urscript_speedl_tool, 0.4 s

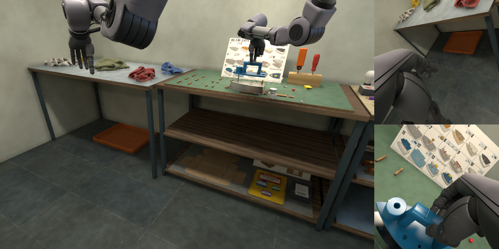R 365 182 1205, 0 100 1, 43 -1 91, 19, tips 15 31 124, 22 64 126, 5 64 125, -12 43 55, -28 40 50. L -379 156 833, 0 100 0, 46 0 -89, 96, tips 15 12 123, 26 -105 124, 5 -106 125, -16 -106 122, -40 -102 103. Base. Camera 1141, 0 43 90, 100 -1 0

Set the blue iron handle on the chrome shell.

speedl(in_tool([-0.002, -0.002, 0.013, 0.00, 0.00, -0.03]), a=5) # right
rq_move(245) # right
set_thumb([0.000, 0.000, 0.000]) # right
set_index([0.000, 0.000, 0.000]) # right
set_middle([0.000, 0.000, 0.000]) # right
set_ring([0.000, 0.000, 0.000]) # right
set_little([0.000, 0.000, 0.000]) # right
speedl(in_tool([0.000, 0.000, 0.000, 0.00, 0.00, 0.00]), a=5) # left
rq_move(0) # left
set_thumb([0.000, 0.000, 0.000]) # left
set_index([0.000, 0.000, 0.000]) # left
set_middle([0.000, 0.000, 0.000]) # left
set_ring([0.000, 0.000, 0.000]) # left
set_little([0.000, 0.000, 0.000]) # left
set_base([0.000, 0.000, 0.000])
